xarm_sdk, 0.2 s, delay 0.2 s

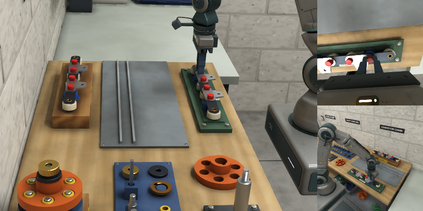R 351 -297 56, 0 0 -100, 0 -100 0, 19. Base. Camera 643 1259 698, -9 -89 -44, -100 8 5
arm.set_servo_cartesian([351.1, -296.8, 56.4, 179.8, 0.1, 0.1])
arm.set_gripper_position(146)
base.move(0.0, 0.0, 0.0)

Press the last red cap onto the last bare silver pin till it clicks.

arm.set_servo_cartesian([351.3, -296.9, 58.6, 180.0, 0.1, 0.1])
arm.set_gripper_position(253)
